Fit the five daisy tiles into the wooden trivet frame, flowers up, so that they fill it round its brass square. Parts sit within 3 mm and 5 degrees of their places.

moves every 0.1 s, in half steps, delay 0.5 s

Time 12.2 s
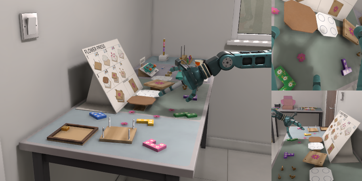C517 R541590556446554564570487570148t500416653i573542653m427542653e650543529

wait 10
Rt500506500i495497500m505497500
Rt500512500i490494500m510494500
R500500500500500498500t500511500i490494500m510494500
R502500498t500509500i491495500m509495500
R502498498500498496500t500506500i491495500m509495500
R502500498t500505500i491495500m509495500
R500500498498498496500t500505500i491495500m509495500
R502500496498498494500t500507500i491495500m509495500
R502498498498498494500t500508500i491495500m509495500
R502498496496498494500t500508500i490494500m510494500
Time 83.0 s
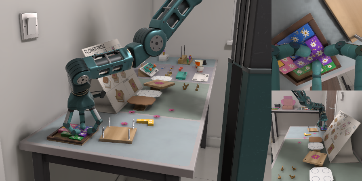C517 R455613490504600499520498402028t500478636i521512637m482510637e512536504

hold
hold
hold
R500480500
R500458500500500502500t500499500
R504442504498500508500
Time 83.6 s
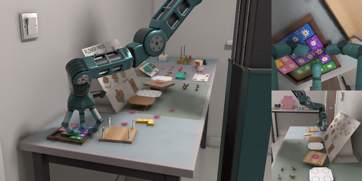C517 R455613490504600499520498402037t500474636i523514637m477513636e512536504

R512436508496500512500
R524442512494498518500
R536454518494496522500
R552464529494496526500
R564472537492496528500
R579480545494496526500
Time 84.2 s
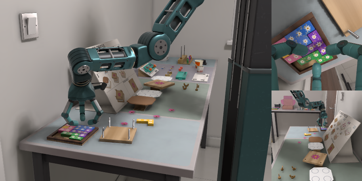C517 R456601490498600497520498402037t500473636i523514637m477513636e518541507

R591486553496494522500
R601494557500492514500
R605500561506492504500
R603502561510492492500
R601504559510494480500
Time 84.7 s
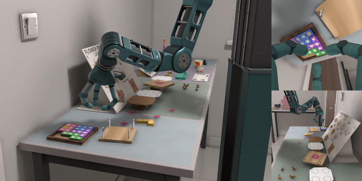C517 R470592498475596490524497403037t500473636i523514637m477513636e543555520

R599516559512494472500
R593532555512492468500
R571558543510494470500
R546576527506496474500
R522568512502498484500
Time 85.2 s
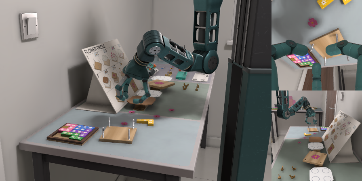C517 R496591513473596492531501405037t500473636i523514637m477513636e566557535

R506546504
R500522500
R500506500
hold
hold
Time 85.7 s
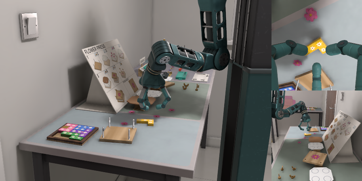C517 R516605525499600500536500407037t500473636i523514637m477513636e578555542

R494510494
R488518488502500500500
R490522488
R494522492
R498518496
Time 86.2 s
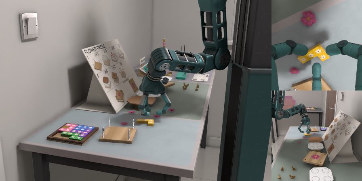C517 R516609525500600499536500407037t500473636i523514637m477513636e579555542

R500512500
R500508500
R500504500
hold
Rt500503500i497498500m502499500
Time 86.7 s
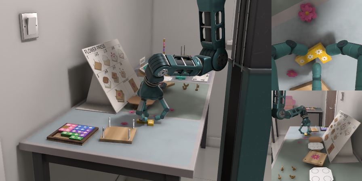C517 R514614522500600500536501407037t500473636i523514637m477513636e576556541

Rt500505500i495497500m504498500
hold
Rt500504500i495497499m504498500
Ri495497499m504498500
Rt500503500i498499500m502499500
Rt500503500i500500499m500500499
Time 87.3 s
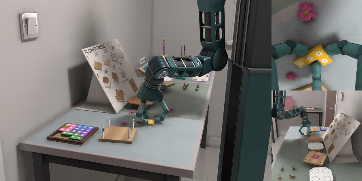C517 R514615522500600500536500407036t500473636i523513637m477513636e576556541

R500502500t500504500i500500499m500500499
Rt500500499i497498498m504498498
Rt500504497i492495496m509495495
Rt500507494i487492492m515492491
Rt500509494i485492490m516491490
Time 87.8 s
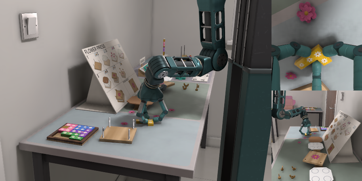C517 R514615522499600500536500407026t500480636i518510637m481511637e576556541

hold
Rt500507496i487493492m514492492
hold
hold
R500476500t500508495i486493490m515491490
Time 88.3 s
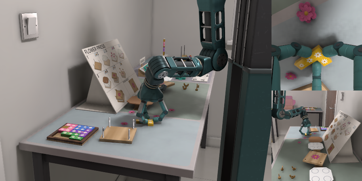C517 R514615522500600500536500407025t500481636i518510636m480512637e576556541

R500448500498502504500i485492489m516491489
R494434496494510522500i486492490
R490432494490518538500
R482444488486530540500
R474460484480538536500
R466472482476544530500
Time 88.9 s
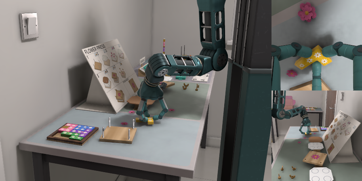C517 R514610522498600500535500406025t500481636i517510636m480512637e577556542

R462480482474546524500
R460486482472546520500i485493490
R462488482468544518500i485493490
R460490480466544516500i485493490
R458494479464544512500i485493490
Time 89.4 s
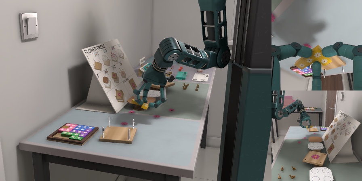C517 R508597519467594492511495401025t500481636i517510636m480512637e580554547

R458496479462544508500i485493490
R456498479462544506500i485493490
R454500479462542502500i485493489
R456500479460542500500i485493489
R456498479460542496500i485494489
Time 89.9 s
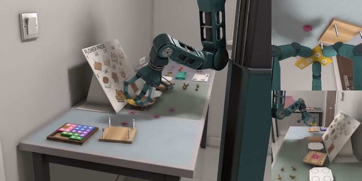C517 R496593513445582484469462413025t500481636i517510636m480512637e576556541

R454498477460542494500i485494489
R454500477460542492500i485494489m517491488
R454500479460542490500i485494489
R452498479462542486500i484494489
R452498479464540482500i484494489
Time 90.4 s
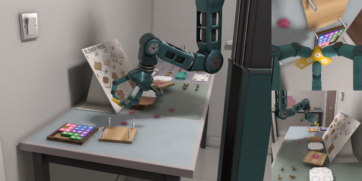C517 R485593508437575480443437447025t500481636i517510636m480512637e570557536

R454498479466540480500i484494489m517491488
R454500479468542476500i484494489m517491488
R454500477472542472500i484494489m517491488
R454498479476542470500i484494489m517491488
R456498479478544470500i484494489m517491488
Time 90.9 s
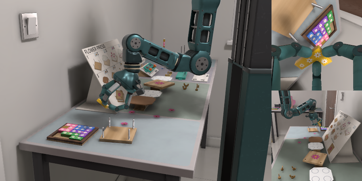C517 R472592502436574479425434498025t500481636i517510636m480512637e558557531

R456500481480544472500i484494489m517491488
R454502481480546474500i484494489m517491488
R452500479478550478500i484495489m517491488
R452500479478550480500i484495489m517491488
R452502479480550484500t500507496i484495489m517491488
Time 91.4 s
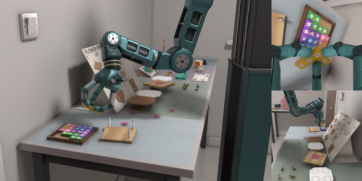C517 R459592496448583482420460545025t500481636i517510636m480512637e540555527

R452502479480552486500i484495489m517491488
R452502479480554488500i484495489m517491488
R454504481480552490500i484495489m517491488
R458504481482546490500i484495489m517491488
R470502488486534494500i484495489m517491488
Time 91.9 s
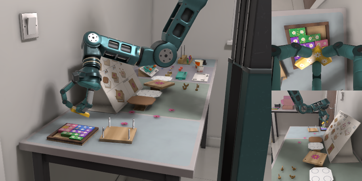C517 R447593491461591485444489582025t500481636i517510636m480512637e525549525

R482500492492522498500i484495489m517491488
R492500496496510500500i484495489m517491488
Ri484495489m517491488
R500500502i484495489m517491488
Ri484495489m517491488
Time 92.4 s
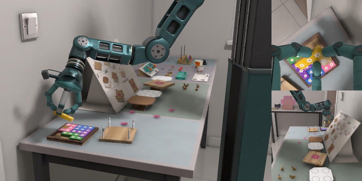C517 R435594485465593487487509599025t500481636i517510636m480512637e518545523

Ri484495489m517491488
Ri484495489m517491488
Ri484495489m517491488
R500498500i484495489e500508500
Ri484495489e498516500
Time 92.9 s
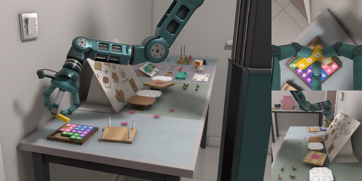C517 R433594485465593487494512599025t500481636i517510636m480512637e517545523

R500498500t500506496i484495489e498524498
Ri484496489e496528498
Ri484496489e496532498
Ri484496489e494534498
Ri484496490e492536498
Rt500506497i484496490e492534498
R500500500i484496490e492528498
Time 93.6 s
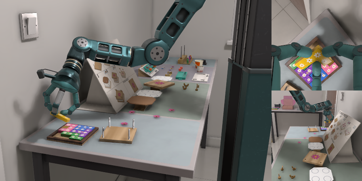C517 R433594485465593487494512599025t500481636i517510636m480512637e517548523

Ri484496489e494522498
Ri484496489e494516498
R500500500i484496489m517491487
Ri484496489m517491487
Ri484496489m517491487
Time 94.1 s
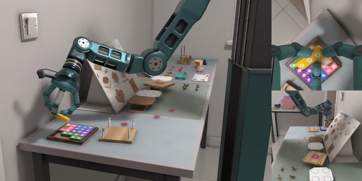C517 R433594485465593487494512599025t500481636i517510636m480512637e516557523

Ri484496489m517491487
Ri484496490
Ri484496490
R500500500502500496500i484496490
R498500500504500488500i484496490
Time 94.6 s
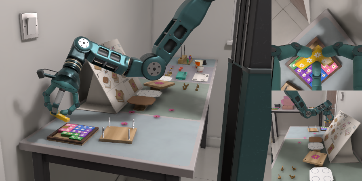C517 R433594485465593487494512599025t500481636i517510636m480512637e515561523

R496500498508500478500i484496490
R496500498512500468500i484496489m517491487
R494504498514500462500i484496489m517491487
R494522498512500466500i484496489m517491487
R498542500508500472500i484497489m517491487
R500558502504500482500i484497489m517491487
R500560502502502490500i484497489m517491487
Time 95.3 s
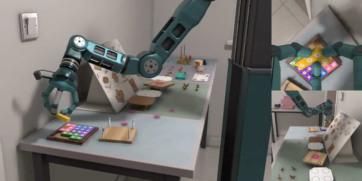C517 R433594485473596490495509599025t500481636i517510636m480512637e510557521

R500548502i484497490m517491487
R500530500t500505497i484497490m517491487
Ri484497490m517491487
Ri484497490m517491487
Ri484497490m517491487
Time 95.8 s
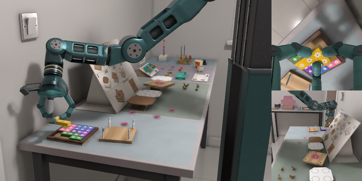C517 R433603485501600499496501600025t500481636i517510636m480512637e496543517

Ri484497490m517491487
R500502500i484497490m517491487
R500506500i483497490m517491487
R500508500i483497490m517491487
R500508500i483497490m518491487
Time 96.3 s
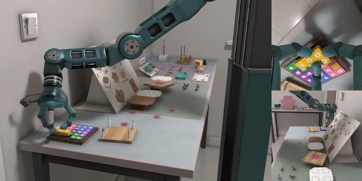C517 R433610485502600499497501600025t500481636i517510636m480512637e494541517

R500508500i483497489m518491487
R500508500i483497490m518491487
R500510500500498498500i483497490m518491487
Ri483497490m518491487
R500502500500500500500i483497490m518491487
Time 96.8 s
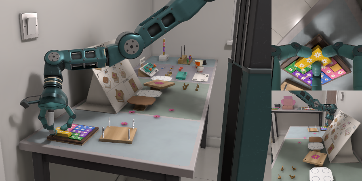C517 R433611485502600499497501600025t500481636i517510636m480512637e494540517

Ri483497490m518491487
Ri483497490m518491487
Rt500503498i489497494m512494492
Rt500501500i497500499m503498499
Rt500499500i501500500m499500500
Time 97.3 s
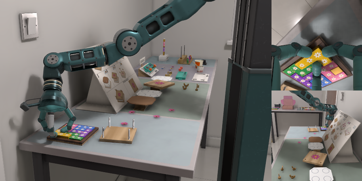C517 R433613485503600500496501600025t500481636i517510636m480512637e492538517

Rt500498500i501501500m499501500
Rt500497500i502501500m498501500
Rt500497500i503502500m497502500
Rt500496500i504502500m496502500
Rm496502500
Rm498501500
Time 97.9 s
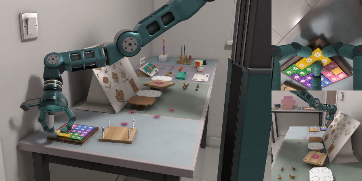C517 R433613485503600500496501600025t500481636i517510636m480512638e493538517

hold
hold
hold
R500482500
R500460500t500497500i502501500m498501500
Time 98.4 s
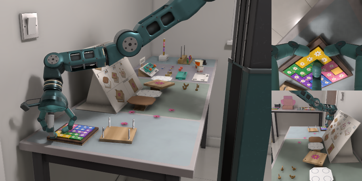C517 R433613485503600500496501600034t500476636i521512637m476514637e493538517

R500434500500500502500t500492502i507504502m493504504
R502414500498500506500t500489507i512507509m489506511
R506410502496500510500t500484515i512507514m490506512
R510416504496500516500t500482513i512507511m485508510
R520426506496500520500t500481508i516509507m485509505
R530440510494500522500t500484502i517510503m483510503
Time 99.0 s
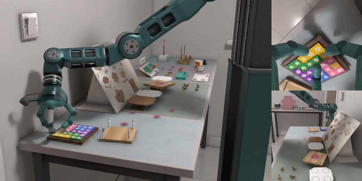C517 R433607485503600499496501600038t500474636i523513637m474515637e494540517

R536466514492500526500t500483500i518510502m484509501
R538490514490500528500t500481500i517510500m484509500
R534500510492500524500t500483501i516509500m484509500
R524500508494500516500t500484501i516509500m485508500
Rt500488500
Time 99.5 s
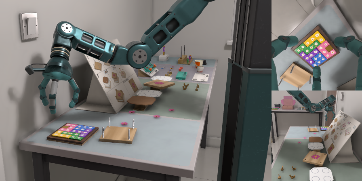C517 R436583486485599495496505600093t500446653i546527652m451528652e504552520

hold
Rt500496499i501501500
R500500500
hold
hold
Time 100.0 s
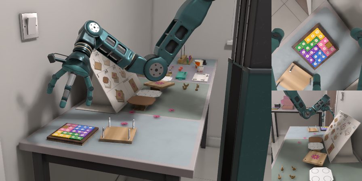C517 R443582489468594489495510599145t500421653i570540653m429541653e516562523

hold
hold
hold
hold
hold
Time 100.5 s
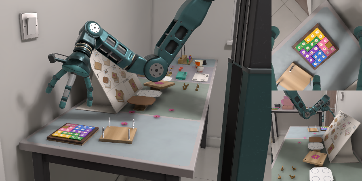C517 R443582489468594489495510599148t500415652i573542653m427542653e517562524

hold
hold
hold
hold
hold
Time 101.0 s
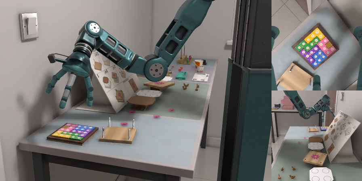C517 R443582489468594489495510599148t500415652i573542653m427542653e517562523

hold
hold
hold
hold
hold
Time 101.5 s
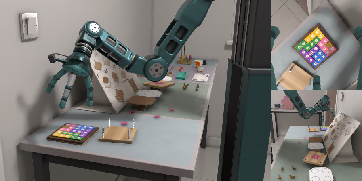C517 R443582489468594489495510599148t500415652i573542653m427542653e517562524

done
